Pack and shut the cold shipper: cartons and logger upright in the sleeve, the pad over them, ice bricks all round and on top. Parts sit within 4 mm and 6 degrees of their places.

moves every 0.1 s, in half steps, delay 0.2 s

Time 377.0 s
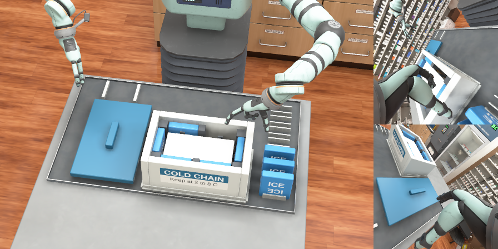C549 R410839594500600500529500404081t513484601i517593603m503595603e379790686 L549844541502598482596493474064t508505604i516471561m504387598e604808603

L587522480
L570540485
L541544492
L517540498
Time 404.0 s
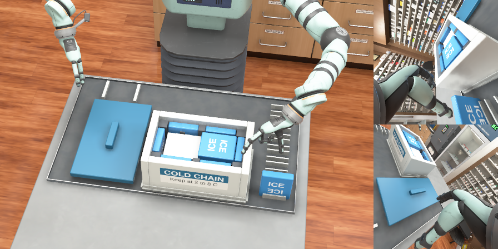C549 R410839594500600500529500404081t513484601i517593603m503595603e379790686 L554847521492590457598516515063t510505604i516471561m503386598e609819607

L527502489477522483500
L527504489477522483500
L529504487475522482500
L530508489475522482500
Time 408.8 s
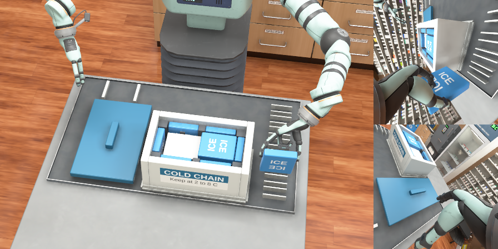C549 R410839594500600500529500404081t513484601i517593603m503595603e379790686 L564839515495575434599494486047t515491606i516471561m504392601e609818607

L458450519523480517500
L456468520525478518500
L456486520525476518500
L455494519523476520500
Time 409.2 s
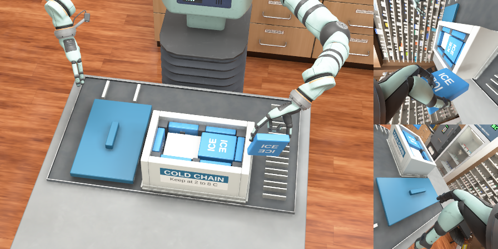C549 R410839594500600500529500404081t513484601i517593603m503595603e379790686 L554829519495585447600507502047t515491606i516471561m504392601e607811605

L455500519523478520500e490492492
L458504519525478518500
L458504519525478518500
L456504520525478518500
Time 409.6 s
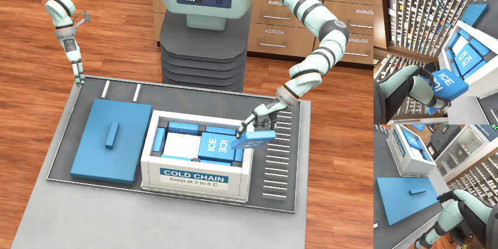C549 R410839594500600500529500404081t513484601i517593603m503595603e379790686 L545829522492591460597517519047t515491606i516471561m503392601e606810604

L456504520523478517500
L458504519523478517500
L458504519523478520500
L456504520523478520500
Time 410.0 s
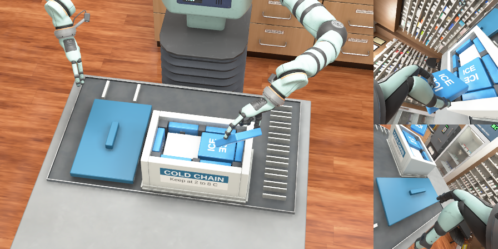C549 R410839594500600500529500404081t513484601i517593603m503595603e379790686 L534831527484596478587524542047t515491606i516471561m503392601e604809603

L458504519525478518500
L458506519525478518500
L458506519525476518500
L458504519523476517500
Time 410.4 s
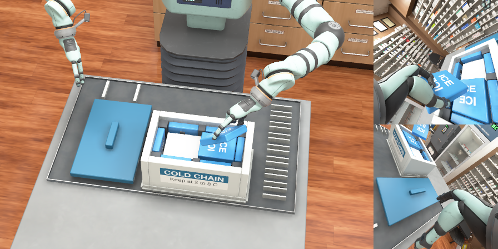C549 R410839594500600500529500404081t513484601i517593603m503595603e379790686 L524833531473596492575526561047t514491606i516471561m503392601e602810602

L459504521523478517500
L459506521525478518500
L459506521523478520500
L459506521523478520500
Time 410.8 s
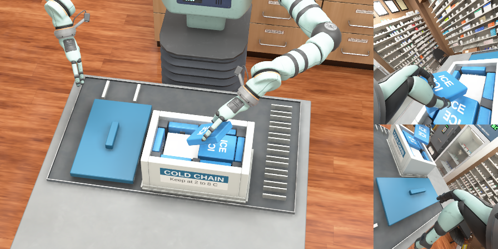C549 R410839594500600500529500404081t513484601i517593603m503595603e379790686 L514835535461592504559522578047t514491606i516471561m503392601e599809601

L459506521525478518500
L459506521525478518500
L459508521523478517500e479496492
L461514519522478515500
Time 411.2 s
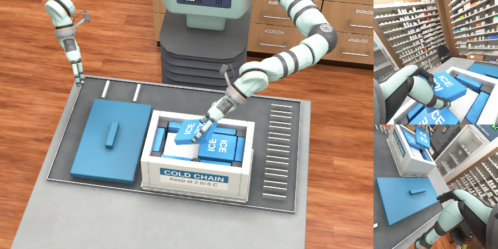C549 R410839594500600500529500404081t513484601i517593603m503595603e379790686 L505837539449585512545515588047t514491606i516471561m503392601e597810600

L468522518518482514500
L478528514514486512500
L490526507
L498518504503498503500
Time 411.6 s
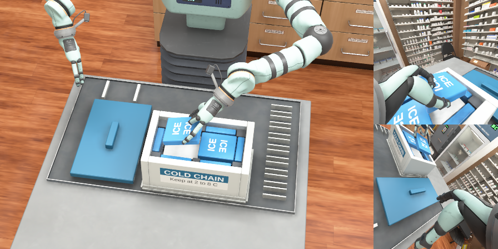C549 R410839594500600500529500404081t513484601i517593603m503595603e379790686 L496843543437576516529504596047t513491606i516471561m502392601e593811598

L501508504
L503500503
hold
hold
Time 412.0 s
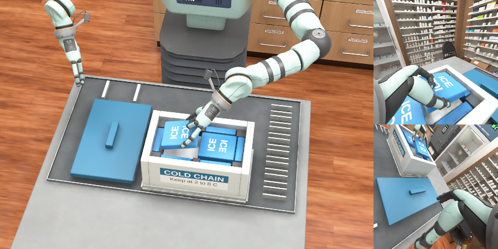C549 R410839594500600500529500404081t513484601i517593603m503595603e379790686 L495846543436575516528503596047t513491606i516471561m502392601e592813598

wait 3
L503496503
hold
hold
L504498502497502506500
L506502500494504508500
L506508500
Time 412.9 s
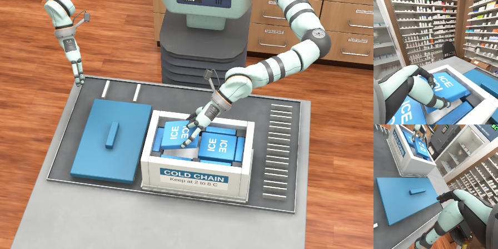C549 R410839594500600500529500404081t513484601i517593603m503595603e379790686 L495846543436575516528503596047t513491606i516471561m502392601e593814599

L504514502
L503520503499500501500
L501522501
L501518501
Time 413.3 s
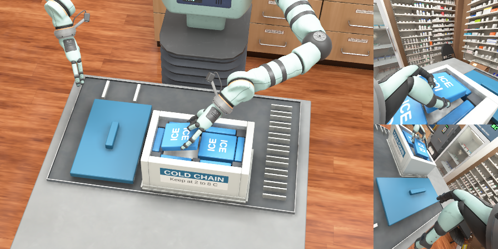C549 R410839594500600500529500404081t513484601i517593603m503595603e379790686 L496849543434574515529506595047t513491606i516471561m502392601e594817599

L503512503
L503504503
hold
L501496504
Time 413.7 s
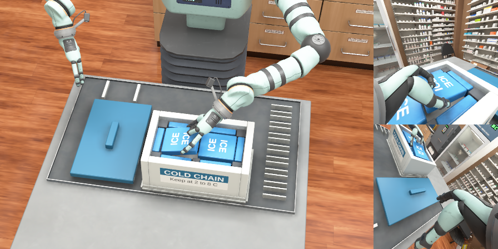C549 R410839594500600500529500404081t513484601i517593603m503595603e379790686 L496853542434573515529507595047t513491606i516471561m502392601e593820599

hold
hold
L503496503
hold
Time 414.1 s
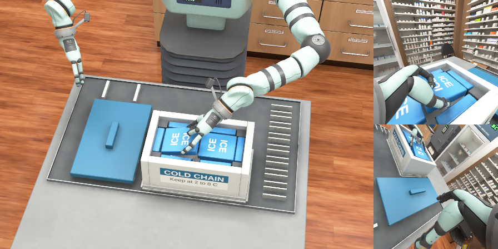C549 R410839594500600500529500404081t513484601i517593603m503595603e379790686 L495854543434574515529507595047t513491606i516471561m502392601e593820599

hold
Lt498503501m500494497
Lt498499501m500492495
Lm500491494
L503498503t498507499m500496497
Lt498511498m501501500
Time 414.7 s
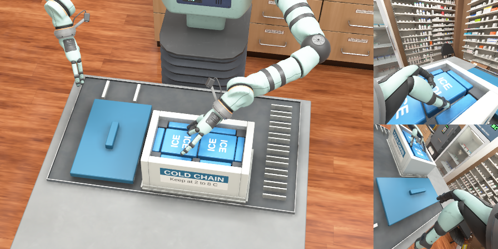C549 R410839594500600500529500404081t513484601i517593603m503595603e379790686 L495853543434573515529507595051t512491607i516471561m502385597e593820599

Lt498511498m501503502
Lt499508499
hold
hold
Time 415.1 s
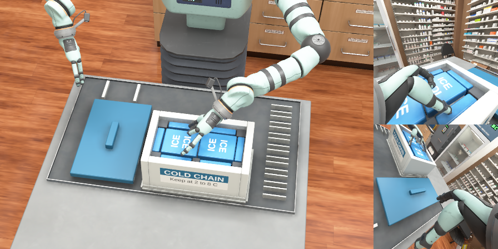C549 R410839594500600500529500404081t513484601i517593603m503595603e379790686 L495854543434573515529507595060t510501605i516471561m503386597e593820599

hold
R509502495500492500500t500506503i500491503m500494503 L506474503
R515508487500484500500t500511504i500486503m500489503 L514450506500502497500
R522514477500476500500t500512503i500487502m500488502 L542448514498504491500
R528518472500470500500t500511501i501492499m500489500 L572458524494506484500
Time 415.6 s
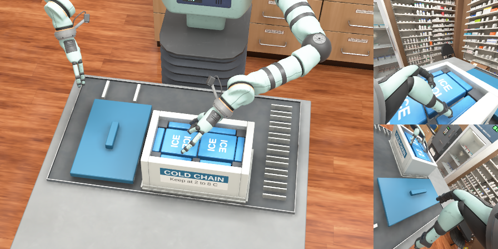C549 R411841592500600500535500406081t513489603i517583606m503590605e379792683 L497849543435574515530507595063t510504605i516471561m503386598e595817599

R530520470500466500500t500506500m500488500 L593468529493508480500
R531520469499466501500t500501500i500494499m500488500 L602476532493508477500
R530520468499466501500t500505500i500490500m500488500 L602480532493508477500
R530520468500466500500t500510500i500495500m500493500 L602482532493508477500
